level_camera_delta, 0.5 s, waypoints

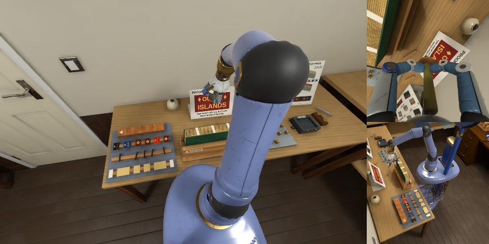R 151 513 529, -6 98 19, -17 -20 97, 11, tips 0 -14 132, 11 6 132, -11 6 132. Base. Head -10 54. Camera 1596, 0 81 59, 100 0 0

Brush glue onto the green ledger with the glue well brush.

R599486416499500500489t500513490i484491487m516491486 B500500500
